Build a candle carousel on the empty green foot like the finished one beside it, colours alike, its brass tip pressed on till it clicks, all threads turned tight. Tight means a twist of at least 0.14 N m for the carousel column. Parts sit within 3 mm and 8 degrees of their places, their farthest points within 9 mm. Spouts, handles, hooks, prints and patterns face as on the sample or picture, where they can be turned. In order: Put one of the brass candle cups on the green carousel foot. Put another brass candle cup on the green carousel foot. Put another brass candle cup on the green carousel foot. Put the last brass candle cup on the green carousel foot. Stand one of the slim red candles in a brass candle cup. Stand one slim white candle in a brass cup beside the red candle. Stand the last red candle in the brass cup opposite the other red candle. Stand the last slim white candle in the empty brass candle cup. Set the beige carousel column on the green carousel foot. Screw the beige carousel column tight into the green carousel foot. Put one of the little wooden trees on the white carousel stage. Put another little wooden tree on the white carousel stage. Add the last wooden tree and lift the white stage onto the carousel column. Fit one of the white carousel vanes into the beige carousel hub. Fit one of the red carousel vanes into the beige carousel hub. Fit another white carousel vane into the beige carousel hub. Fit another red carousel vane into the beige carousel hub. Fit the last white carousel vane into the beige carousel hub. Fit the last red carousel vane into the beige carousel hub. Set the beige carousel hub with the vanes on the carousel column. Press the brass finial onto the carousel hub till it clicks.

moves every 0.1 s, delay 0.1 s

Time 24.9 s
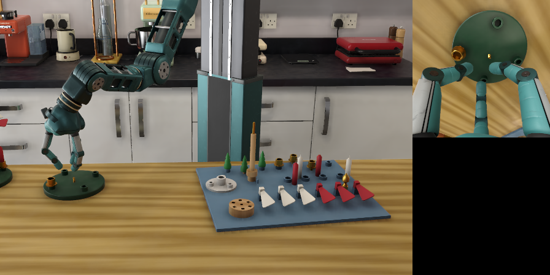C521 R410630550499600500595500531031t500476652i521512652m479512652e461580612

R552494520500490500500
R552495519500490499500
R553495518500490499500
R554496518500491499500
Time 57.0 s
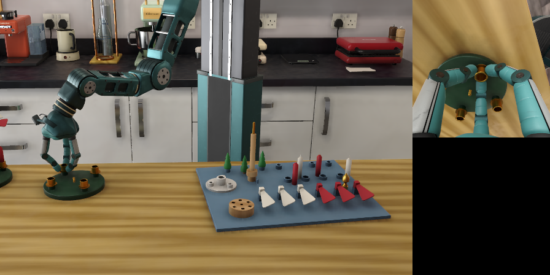C521 R401639567499600501586501551016t500483652i514508652m486508652e460587626

hold
R500500500t500503499i496498498m504498498
R500499500t500499500i499500500m501500500
Ri501500500m499500500
Rt500498500i502501500m498501500
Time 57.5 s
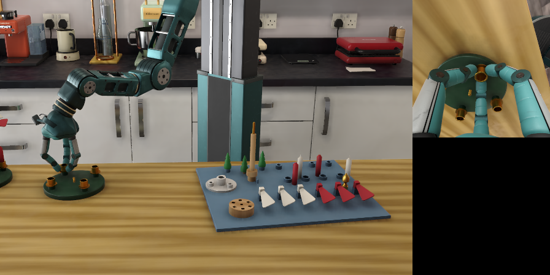C521 R401639567499600501586500551017t500483652i514508652m486508652e460587626

R500499500t500498500i502501500m498501500
Rt500497500i503501500m497501500
R500498500t500497500i504502500m496502500
R500496500t500497500
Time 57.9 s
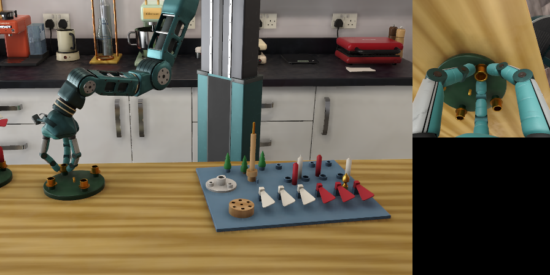C521 R401639567499600501586500551023t500480652i517510652m483510652e460587626

R501490500
R504484498500499500500t500498500m498501500
R517482491500498500500i501501500
R531483485500497500500
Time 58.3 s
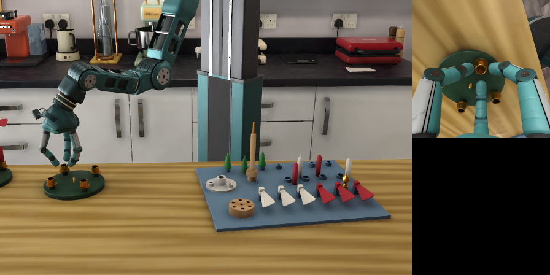C521 R403634567499600501585501552029t500477652i520511652m480511652e460587625

R543485481500496500500
R548488479500495499500
R549490479500495499500
R550492480500495499500
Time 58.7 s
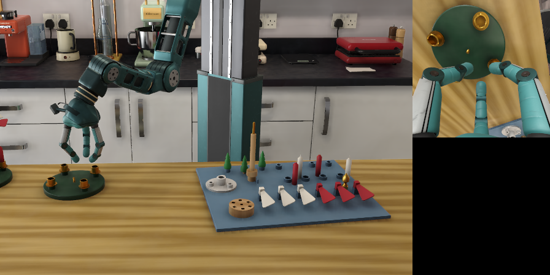C521 R421628558499600500582501557031t500476652i520512652m480512652e467588623

R551493481500495500500
R551493482500495500500
R552493483500495499500
R552494483500495499500
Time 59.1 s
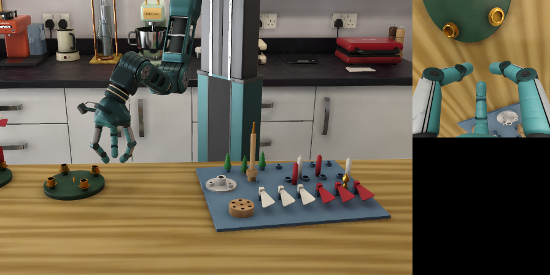C521 R443624550498600500577501563031t500476652i520512652m480512652e475589621

R552495484500495499500
R552495486500495499500
R552495488500495500500
R553495489500495500500
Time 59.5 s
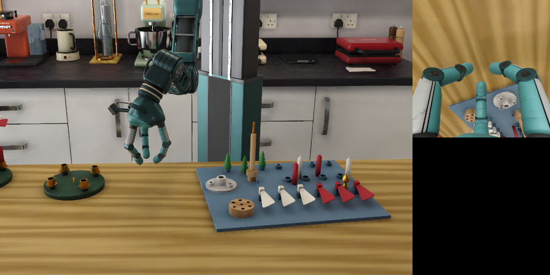C521 R466622543499600500572501569031t500476652i520512652m480512652e483588617

R554496489500495499500
R554497491500495499500
R554497493500495499500
R554496494500495499500
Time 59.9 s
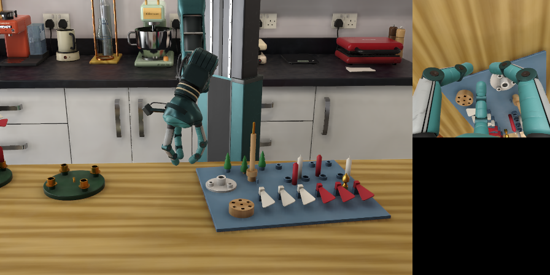C521 R489620539499600500567501574031t500476652i520512652m480512652e492586614

R554497496500494500500
R555498498500494500500
R555498501500495499500
R554498503500495499500
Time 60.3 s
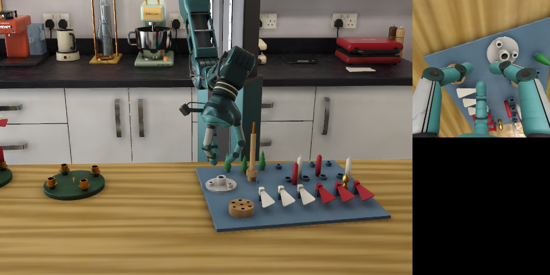C521 R510620538499600500561501579031t500476652i520512652m480512652e503583611

R554499506500494500500
R553500510500494500500
R553501513500495499500
R551502516500495499500
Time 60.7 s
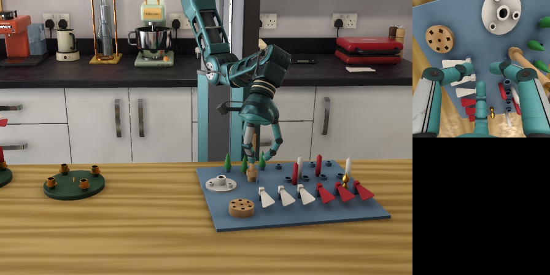C521 R533619540499600500555501584031t500476652i520512652m480512652e513580611

R548504520500494499500
R543506523500494499500
R534508522500496499500
R525509520500497500500
